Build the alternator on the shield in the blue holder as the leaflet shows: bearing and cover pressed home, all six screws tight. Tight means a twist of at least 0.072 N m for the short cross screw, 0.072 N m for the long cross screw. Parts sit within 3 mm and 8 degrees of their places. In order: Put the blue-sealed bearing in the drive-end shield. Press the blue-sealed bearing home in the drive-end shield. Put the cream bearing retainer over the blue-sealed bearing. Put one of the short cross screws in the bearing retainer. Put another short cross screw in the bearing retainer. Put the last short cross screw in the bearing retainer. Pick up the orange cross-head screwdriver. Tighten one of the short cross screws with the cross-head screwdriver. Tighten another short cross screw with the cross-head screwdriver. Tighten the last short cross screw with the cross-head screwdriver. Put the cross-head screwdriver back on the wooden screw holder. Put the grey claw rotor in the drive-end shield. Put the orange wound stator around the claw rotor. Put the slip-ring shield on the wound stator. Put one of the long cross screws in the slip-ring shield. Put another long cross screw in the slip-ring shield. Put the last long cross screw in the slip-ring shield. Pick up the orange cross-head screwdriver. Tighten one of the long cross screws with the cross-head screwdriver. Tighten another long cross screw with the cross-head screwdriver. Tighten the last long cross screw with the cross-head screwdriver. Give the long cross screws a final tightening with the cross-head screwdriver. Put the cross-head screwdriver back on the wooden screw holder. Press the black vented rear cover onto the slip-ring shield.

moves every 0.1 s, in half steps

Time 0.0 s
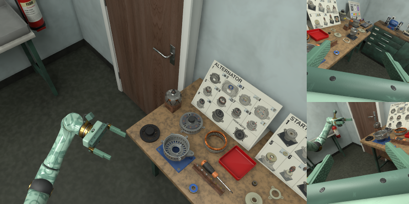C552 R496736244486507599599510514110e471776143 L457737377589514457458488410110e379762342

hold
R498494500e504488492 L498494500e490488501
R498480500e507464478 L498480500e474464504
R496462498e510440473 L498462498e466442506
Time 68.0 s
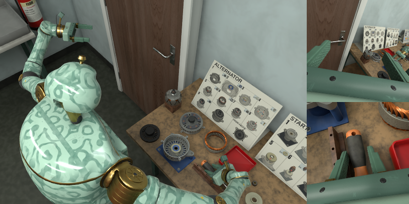C552 R561816386458571557580500559040e544733314 L412717530599514502504488401110e346731461

hold
hold
R500500500500502500460
hold
hold
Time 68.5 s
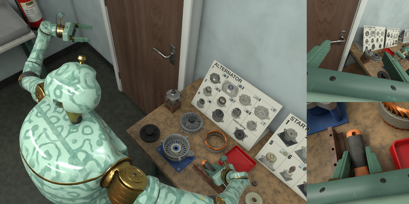C552 R561816386458571557581501559033e543733314 L412717530599514502504488401110e346731461

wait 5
R500502502
hold
hold
R500482502 L515504483498500502500
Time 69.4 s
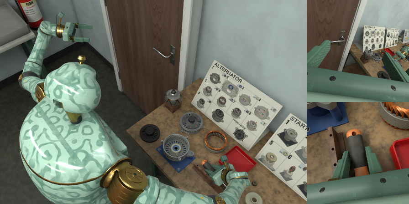C552 R561816386458571557581501559033e543733314 L412717530599514502504488401110e346731461

R500458502502500500500 L534510466496500504500
R492432503508498504500 L551516447494502506500
R479412509517496511500 L562520434490502507500
R463402516525496520500 L569522426487502511500
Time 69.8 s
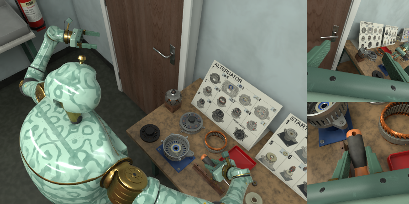C552 R558800388454564562580499560033e545727307 L424721518598519500504482402110e346737456

R449398519530494526500 L571524424485504513492
R441400522534492528500e498488470 L571524424483504513500
R436402526536492528500 L571526424481504515486
R434406528532494528500 L571526424481504517500
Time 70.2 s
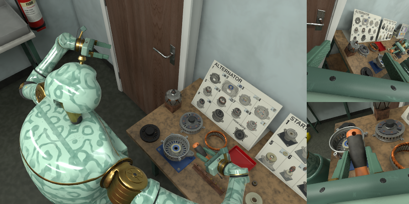C552 R545779393441537572577500563033e545725300 L440727502595530494504470405097e345740454

R436416524527496524500 L571524422479504517479
R449436519519496517500 L571524422477504517500
R463456512511498511500 L569524422477504519494
R482476507 L569524422477504519500
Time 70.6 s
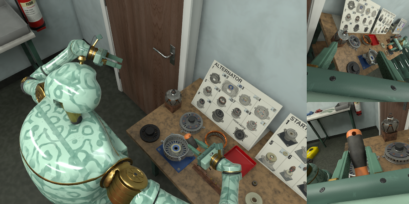C552 R536767396437523574576500565033e544725296 L453732487591540487506457410083e347737458

L571524422477506521494e531476548
L571524422475506520500e543476555
L569524424475504520494e555482553
L569524422475504520500e569502546
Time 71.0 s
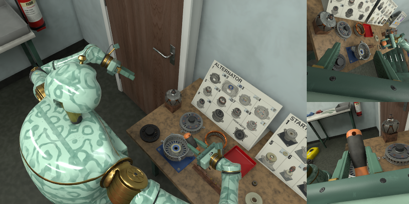C552 R535767397437522574576500565033e543725296 L471738469582551474511440420071e356732469

L569524422477504521493e586522537
L569524422477506521500
L569522422475506520494
L569522422477504521500
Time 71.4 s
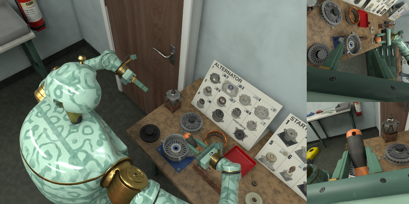C552 R535767397437522574576500565033e543725296 L484743454574556463517430430058e376738475

L569522422477504519496
L569522422479504519500
L569522422479504519500
L571522424481502517500
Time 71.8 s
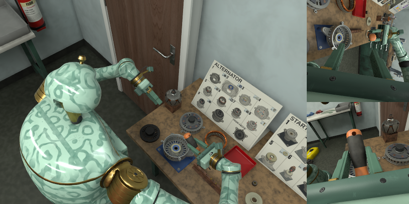C552 R535767397437522574576500565033e543725296 L499747437565558451526423442054e398745474

L571522424481502517500
L569522424483504515500
L569522424485502513500
L567522426487502511500e581516451
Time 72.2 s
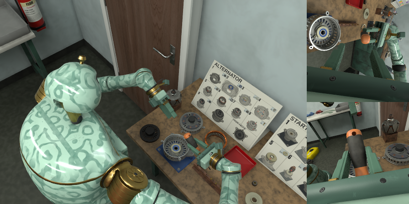C552 R535767397437522574576500565033e543725296 L516753419556558441534419453054e418749466

L564520432489502509500
L551518445494500508500
L534512464496500504500
L515506483
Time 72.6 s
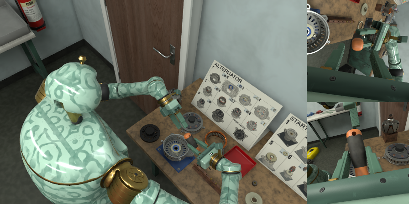C552 R536767396437522574576500565033e543725296 L526756408553557437537418456054e430750458

L504502496
L500500500
R498500500
L500502498
L505510490500498500500
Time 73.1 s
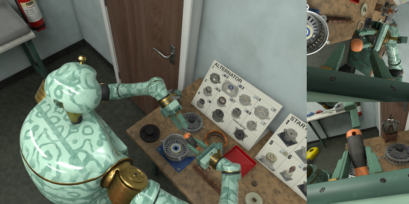C552 R535767397437522574576500565033e543725296 L526756408553557437537418456054e431750457

L511518481
L516524475498498500500
L520526471
L520528471
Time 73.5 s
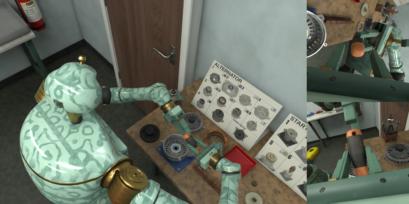C552 R535767397437522574576500565033e543725296 L530761403554557437538418458054e433752453

L522524471
L522522475
L519520477
L515516481
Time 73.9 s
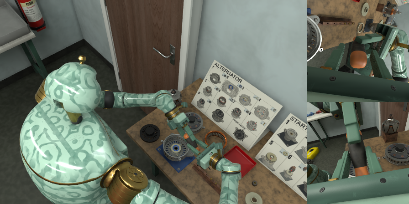C552 R535767397437522574576500565033e543725296 L534766398554557437538418458054e437753448

L511512485
L505506490
hold
hold
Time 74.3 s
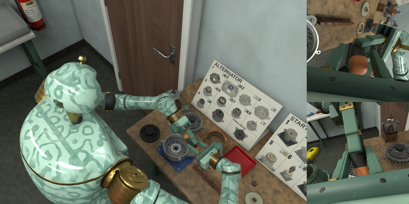C552 R535767396437522574576500565033e543725296 L536768395554557438538418458054e438754446

L500500500500500500460
L500500500500500500460
L500498500500500500466
hold
hold
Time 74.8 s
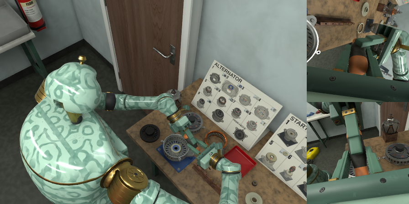C552 R535767397437522574576500565033e543725296 L536768395554557437538418458029e438754446

hold
R498498498500500500520
hold
hold
R500500500 L498498500
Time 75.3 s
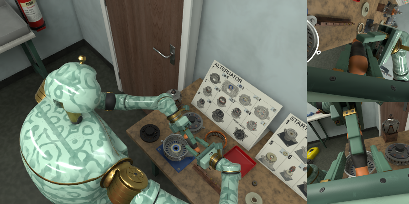C552 R535767396437522574576500565053e543725296 L536768396554557438538418458029e438754446

hold
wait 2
R509490487
R522480473
R533478458498500498500
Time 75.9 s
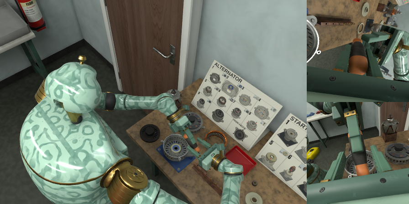C552 R538765394437522574576500565053e543723294 L536768396554557438538418458029e438754446

R539480446496500496503
R550488431493498492500 L494490500506500504500
R557496419487498489505 L488478501513500511500
R557502413483500487500 L484472503523500519500
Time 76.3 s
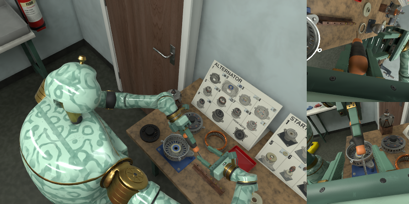C552 R548762379438530572576500565059e542717287 L535766396552562440541421454029e440751448

R557506413483500485500 L480470503530500526500
R555508415483498487500 L478470503534500530500
R551508421485498489500 L478472505536502532500
R540506438491500491500 L477474509538502532500e561396512
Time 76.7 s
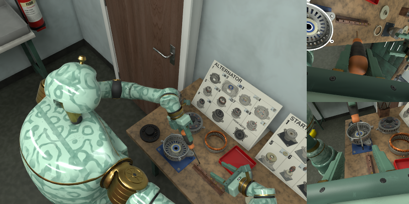C552 R560763361441544568576500565059e541712282 L530760397536584458555445437029e450736453

R525504459494500496504 L477472509540500533500
R511502481 L475470510538500532500
R502500494498500500497 L471468508536500532500
L470472506534500528500
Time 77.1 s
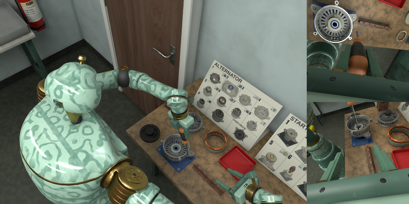C552 R564764356442547567576500565062e541711281 L525754399514598484564479426029e462714451

L470482504529500524500
L480504503519500517500
L490526501511502511500
R500500500 L496536502
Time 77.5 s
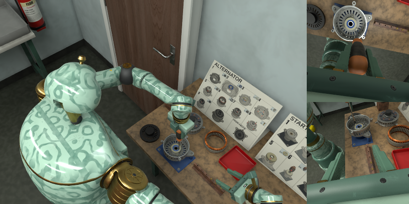C552 R563764356442547567576501565060e541711281 L521755399500600500565500424029e466707446

L498532500
L500518500
hold
hold
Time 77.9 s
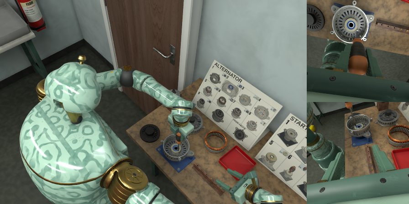C552 R564764356442547567576501565060e541711281 L521760399500600500565500424029e466709446

L498498500
L498500500500502500500
L498508502498516500500
L496516504496530500500
L496518502496536500500
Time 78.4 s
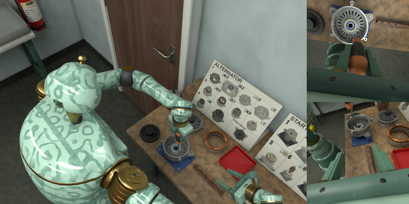C552 R564764356442547567576501565060e541711281 L521762400500600499556499417029e465710447

L496516498498538500500
L496512496500538500500
L498510498500536500500
L498512498500522500500
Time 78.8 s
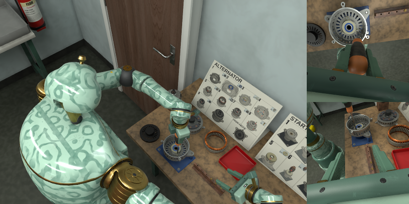C552 R564764356442547567576501565060e541711281 L520765399500600498533498406029e465710447

L498514500500510500500
L498510500500518500500
L498508500500538500500e502502498
L500510500502572502500e504494494
